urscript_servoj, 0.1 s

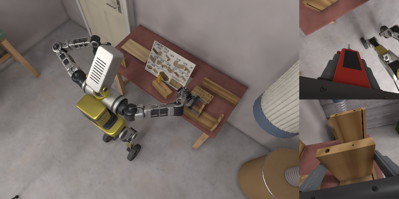R joints 85 50 -124 75 43 -87 -48, 476 -550 125, 2 -87 -49, -100 -3 0, 100. L joints 100 76 -80 131 105 -103 14, 308 285 311, 0 0 -100, -68 -73 1, 42. Torso joints 475. Base. Camera -246 -602 1580, 34 27 -90, 58 -81 -2
servoj([1.4808, 0.8747, -2.1638, 1.3005, 0.7575, -1.5261, -0.8373]) # right
rq_move(23) # right
servoj([1.7452, 1.3262, -1.3897, 2.2789, 1.8408, -1.8060, 0.2393]) # left
rq_move(158) # left
set_torso([0.475])
set_base([0.000, 0.000, 0.0000])

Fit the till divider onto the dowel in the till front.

servoj([1.4748, 0.8749, -2.1637, 1.2795, 0.7697, -1.5091, -0.8618]) # right
rq_move(46) # right
servoj([1.7480, 1.3184, -1.3881, 2.2765, 1.8440, -1.8101, 0.2456]) # left
rq_move(181) # left
